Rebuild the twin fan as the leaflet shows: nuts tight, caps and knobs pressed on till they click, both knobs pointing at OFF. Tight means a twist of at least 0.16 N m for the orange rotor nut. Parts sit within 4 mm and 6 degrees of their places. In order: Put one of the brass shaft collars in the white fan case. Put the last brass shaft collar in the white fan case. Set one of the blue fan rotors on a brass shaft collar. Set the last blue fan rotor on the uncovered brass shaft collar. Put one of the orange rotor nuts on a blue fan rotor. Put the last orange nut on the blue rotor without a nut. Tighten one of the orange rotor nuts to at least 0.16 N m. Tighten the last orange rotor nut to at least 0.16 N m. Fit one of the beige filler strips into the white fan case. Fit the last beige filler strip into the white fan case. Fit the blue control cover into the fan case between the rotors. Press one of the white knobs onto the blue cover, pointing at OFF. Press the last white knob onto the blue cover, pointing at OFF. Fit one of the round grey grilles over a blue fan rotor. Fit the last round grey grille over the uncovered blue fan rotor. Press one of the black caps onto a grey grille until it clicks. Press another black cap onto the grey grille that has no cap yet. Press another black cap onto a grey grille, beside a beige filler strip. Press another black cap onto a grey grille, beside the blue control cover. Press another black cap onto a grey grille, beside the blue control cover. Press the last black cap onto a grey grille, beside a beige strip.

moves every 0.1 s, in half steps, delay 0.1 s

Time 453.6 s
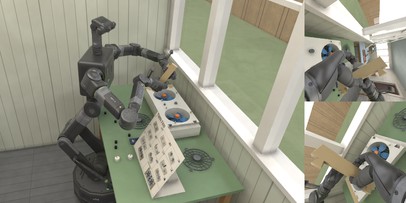C532 R528710658531518593580549464036t514521624i523572625m506572625r490543556l478542551e476715551 L539704674469483407421450535058t515490624i524416625m506417625r490459566l479461559e476705780

hold
hold
Re498514505
hold
hold
R497498499
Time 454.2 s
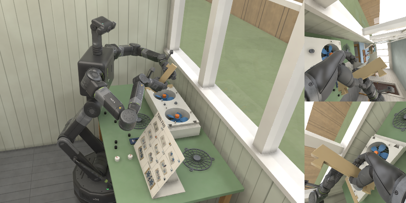C532 R528710658531518593580549464036t514521624i523572625m506572625r490543556l478542551e475717552 L539704674469483407421450535058t515490624i524416625m506417625r490459566l479461559e476705780

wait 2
L495496493
L492496486
L488492472499500498500
L485490463
L482490458499500498500
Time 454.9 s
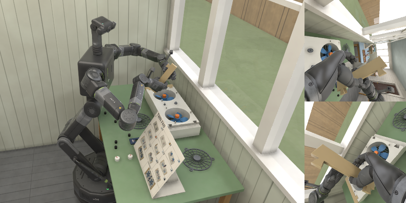C532 R528710658531518593580549464036t514521624i523572625m506572625r490543556l478542551e475717552 L539704673469483407421450535058t515490624i524416625m506417625r490459566l479461559e477705780

L483490459
L487492469
L490494480499500498500
L494496490
R497498499
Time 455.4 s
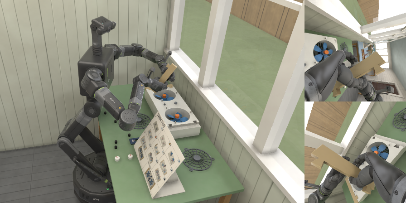C532 R528710658531518593580549464036t514521624i523572625m506572625r490543556l478542551e475717552 L535702664469482407420451536058t515490624i524416625m506417625r490459566l479461559e480705777

hold
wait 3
L497496497
L496496495
hold
hold
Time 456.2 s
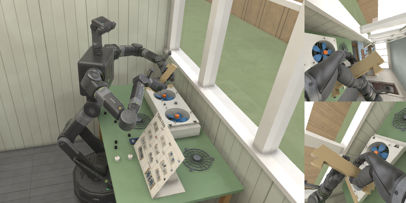C532 R528710658531518593580549464036t514521624i523572625m506572625r490543556l478542551e475717552 L535701663469482407420452536058t515490624i524416625m506417625r490459566l479461559e480705777

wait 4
L497500499t500495500i500505500m500505500
L500502500
Lt500495500i500505500m500505500
Lt500496500i500505500m500505500
Lt500496500i500505500m500505500
Lt500496500i500505500m500505500
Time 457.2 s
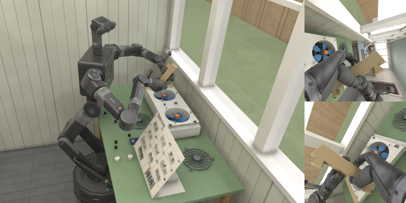C532 R528710658531518593580549464036t514521624i523572625m506572625r490543556l478542551e475717552 L535702663469482407420452536046t515484624i524423625m506423625r490459566l479461559e480705777

Lt500496500i500505500m500505500
Lt500501500i500505500m500505500
Lt500494499i500503499m500502499
Lt501481496i499507498m500506497r500500498l500500498
Lt503470492i499512497m499511496r500500497
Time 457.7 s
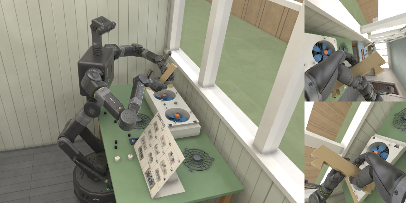C532 R528710658531518593580549464036t514521624i523572625m506572625r490543556l478542551e475717552 L535702663469482407420452536039t515482624i524428625m506428625r490459566l479461559e480705777

Lt503470492i498514497m499513496r500500497l501500497
Lt503470491i498516496m499514495r500500497
Rt501515497i499492499m500492498e497510503 Lr500500497l501499498
Rt499500500i500499500m500499500 Lr500500497l500500498
Rt500499500i500501500m500501500e497520508 Lr500500497l500500498
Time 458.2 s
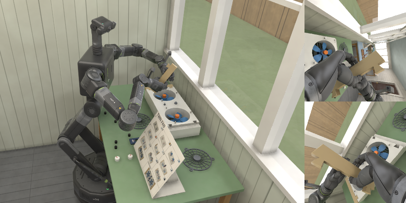C532 R528710658531518593579549464037t515520624i523573625m506572625r490543556l478542551e475717552 L535702663469482407420452536036t515480624i523428625m506428625r490459561l479460555e480705777

Rt500499500i500501500m500502500
R496498495t500499500i500502500m500502500e495518504 Lt502471491r500499497l500499498
R495494487t500498500i500502500m500502500
R489494474t500493500i500508500m500507500r500499504l501498502
R484490457l500499502 Lr500499499l500499499
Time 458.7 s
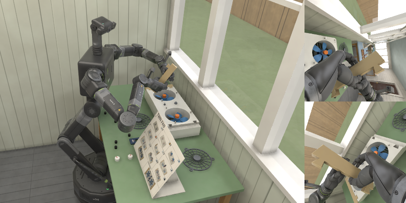C532 R527710657531518593580549464044t514517624i523576626m506576626r490543556l478542551e474721553 L535702663469482407420452536036t515479624i523428625m506428625r490459557l479460552e480705777

R481488449t501496500i500504500r500498507l501498505
R481488449l500499504
R485492463r500501503
Rt500501500r500500502l500500502
Rr500500502
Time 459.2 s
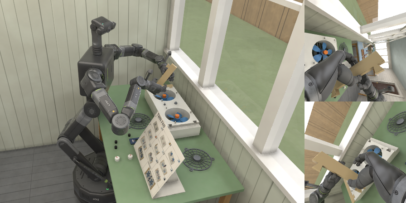C532 R524708647531518593580549464055t515512624i523581626m506582626r490541564l478540556e466718543 L535702663469482407420452536036t515479624i523428625m506428625r490458556l478459551e480705777

R500498500l501500502
Rr500499501
Rt500503500i500497500m500497500l501500502
R497500493t500508500i500492500m500491500 L502496499501502497500
R495504487498500501500t500512500i500488500m500488500 L509496501504504494500
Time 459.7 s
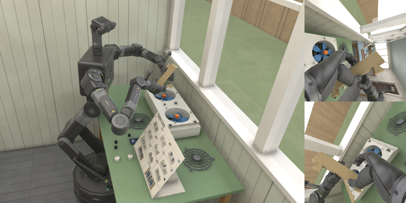C532 R524708646531518593580549464051t515514625i523580626m506580626r490540566l479539559e465718543 L535702663469482407420452536036t515479624i523428625m506428625r490458556l478459551e480705777

R489514474495502504500t500511500i500488500m500487500 L524498501508508488500
R483524464490504506500t500511500i500487500m500487500e471482471 L540500496511512480500
R475538452479506513500t500510500i500488500m500488500 L553506487517520469500
R471546447468508518500t500510500i500494500m500494500 L559512471522526460500e565498434
R468554449461508521500t500504500i500496500m500496500 L557516459526530454500
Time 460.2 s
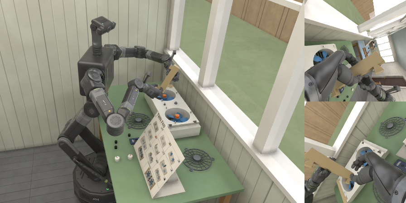C532 R520715638533529590575550457014t515531625i524560626m506560626r490540566l479539560e460715538 L544704662456498410417462541036t515479624i523428625m506428625r490458556l478459551e487707771

R467558453459510521500t500500499i500498499m500498499 L548522449527530452500
R465560458460510523500t500504498i500496498m500496498r500500499l500500499 L537524443527530452500
R465560463460510523500t500502500i500499500m500500499r500501500l500499500 L529526440527530452500
R466564466460510523500r500500501 L525526440527530450500
R467566468459510521500r500500501 L519530438527530450500
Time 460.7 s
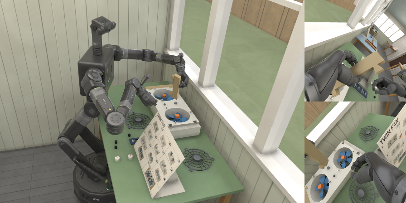C532 R513729627531560574563545437005t515536624i524556625m506556624r490540565l479539559e460710536 L554711651442534426419483556036t515479624i523428625m506428625r490458556l478459551e503704751

R468568470457510522500e534504525 L517532437527532452500
R469568472458510524500m500500501l500501500 L513534438527530452500
R472570475460510523500 L511534439527530452500
R475572476460510523500 L508536440527530450500
R475574478459510521500 L503538440527532450500e514472425
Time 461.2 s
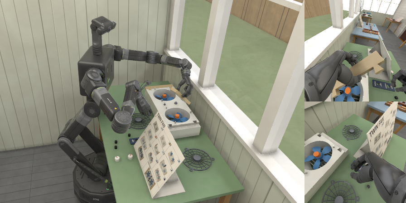C532 R505750617521588543548529417006t515536624i524557626m506558626r490540566l478539560e467713542 L559722635450575457435500576036t515479624i523428625m506428625r490458556l478459551e511699729

R478576479459510521500e541508541 L502542443526530452500
R479578481460510523500e552480541 L500544444526530452500
R483578479460510523500e556468546 L499546446527530452500
R486578478466508518500e539490540 L499550451526530452500
R489576479475506513500e517516530 L498554453525528455500
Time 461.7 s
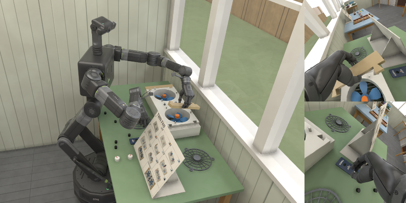C532 R500770610504599509537507407006t515536624i524557626m506557626r490540566l478539560e478713552 L561735621479597488459503591036t515479624i523428625m506428625r490458556l478459551e513693711

R490568480486504508500e499526513 L497556458518522464500
R493556483 L496558460513514475500
R495538489 L498564470505506487500
R498522494 L497564477
R500522494 L499558487
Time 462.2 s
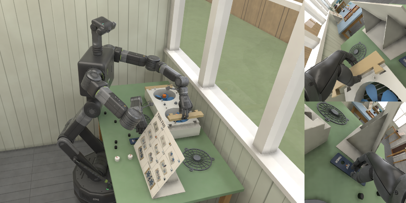C532 R498784605500600500535500406006t515536624i524557626m506557626r490540566l478539560e478717556 L562748612500600501473499596036t515479624i523428625m506428625r490458556l478459551e511696698

R502524490 L500548494500500500500
R502524490 L499532498
R501518493 L497516499
L496504502
hold
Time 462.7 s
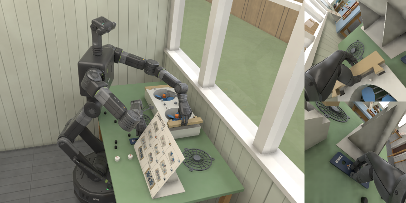C532 R499789603500600501535501406006t515535624i523557625m506557625r490540566l478539560e477719555 L562760610500600501473499596036t515479624i523428625m506428625r490458556l478459551e509703694

Rt500501500
Ri500501500 L501498502
hold
Ri501501500
hold
Rt500502500m501501500
hold
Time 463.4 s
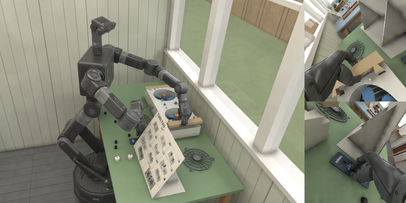C532 R499789603500600501535501406007t515536625i524557625m507557625r490540566l478539560e476719554 L562760610500600501473499596036t515479624i523428625m506428625r490458556l478459551e509703694

Ri499500500
hold
Rm499500500
hold
Rt500501499
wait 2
Rt501502499i501500500 L500496504
hold
R496504502
hold
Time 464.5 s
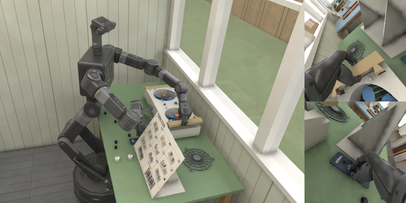C532 R499790603500600501535501406005t515537624i524556625m506557625r490540566l478539560e476719554 L562760611500600501473499596036t515479624i523428625m506428625r490458556l478459551e509703694

Rt500503499i499499499m500498499r500500498l501500499
Rt501507498i499497499m500496498r500500497l501500497
Rt501507498r500500497
Rt501507498i500497499r500500497l501500497 L496498502
Rt500503499i500498500m500499500r500500497
Rt499493503i501504502m500504502r500500502l500500502
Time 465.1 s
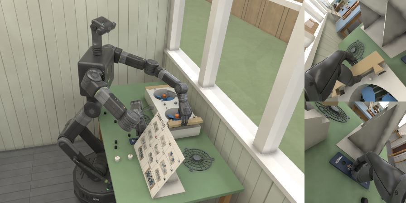C532 R499790603500600500535500406000t516543622i523554624m506553623r490540563l479539557e476719554 L562760610500600501473499596036t515479624i523428625m506428625r490458556l478459551e509703694

Ri501505502r500501504l500500504
Ri501506502l500500503
Rt499494502i501506502r500500502
R500502504i501506502 L498500501m500514496r499499499
Rt499493502 L499504503
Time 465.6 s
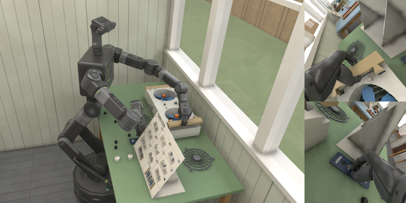C532 R499790603500600500535500406001t515540624i523555625m506557625r490540566l479539559e476719554 L562760611500600501473499596036t515479624i523428625m506428625r490458556l478459551e509703694

R500504504i501506501 L499502503
Rt500493501
Rt500493501i501505501
R498498501t500492501 L499498503
hold
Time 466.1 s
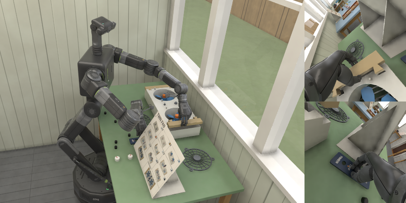C532 R499790603500600500535500406006t515537624i524558625m506557625r490540566l479539559e477719555 L562761611500600501473499596036t515479624i523428625m506428625r490457556l478459551e509703694

Rt500495501
Rt501498501i500501501
Rt501499501
Rt501495500i500505500m500504500 L498502501
L498512501
L498518501
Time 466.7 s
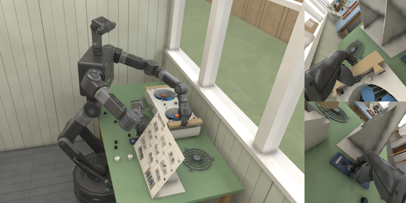C532 R499789603500600500535500406013t515532625i524561626m506558625r490540566l479539559e477719554 L562761611500600501473499596036t515479624i523428625m506428625r490457556l478459551e509704694

R499504503t500501499 L498516501
R500506504t500504499 L498514501
R502506510 L498516501
R506506519i500501500 L499516503
R512506530t500502500i500499500m500499500r500500499
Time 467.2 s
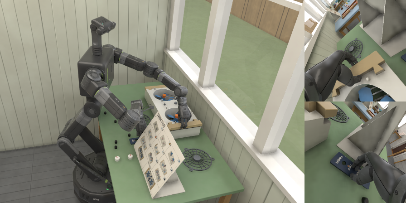C532 R500790604500600500535500406016t515531624i523563625m506561625r490540566l479539559e477719555 L562766610500600501473499596036t515479624i523428625m506428625r490457556l478459551e508706692

R518506538t500507498i500496499m500497499r500500498l500500499
R520506542t501511497i499493499m500494498r500500497l500500497
R520506544i499493498r500500497
R520504542i500496499m500498499r500500497l501500497
R515502537t499491503i501504502m500506502r500500502l500500502e518502534
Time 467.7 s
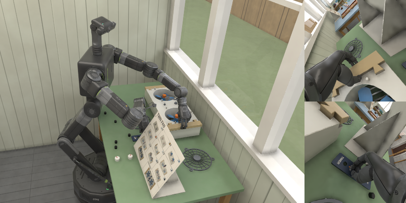C532 R504790612500600500535500406000t516542621i522556623m506555623r490540563l479539557e481721562 L562767610500600501473499596036t515479624i523428625m506428625r490457556l478459551e508707692

R512502528i502507503r500500502l500500503
R508502518t499490503i502508503
R502504510t500492502i502507502r500500502
Rt500492502m501502501
Ri501506502
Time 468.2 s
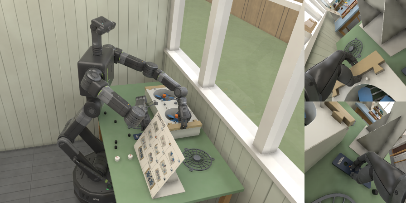C532 R507790617500600500535500406011t515535624i524560625m506561625r490540566l479539559e484722567 L562767610500600501473499596036t515479624i523428625m506428625r490457556l478459551e508707692

Rt500498501
Rt500502499 Lt501477494i499513497m500512496
Rt500503499i501506501 L498498501t500491499i500505499m500505499
L498496501t500501500i500499500m500499500
Rm500501500 L499494503t500501500
L499492503t500501500i500498500m500498500
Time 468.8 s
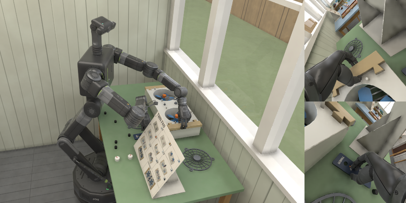C532 R507790617500600500535500406015t515532624i524561625m507562625r490540566l479539559e484722568 L562767610500600501473499596038t515481624i523428625m506427625r490457556l478459551e508707692

Rm499501501 L500484500t500501500i500498500m500498500
L500474496497500499500t500505500i500495500m500495500r500500501l500500501
L504476483t500507500i500493500m500494500r500502504
Rm500500501 L508488473498500501500t500505500i500495500m500495500r500501503l501502505
L505504472r500502506l500501503
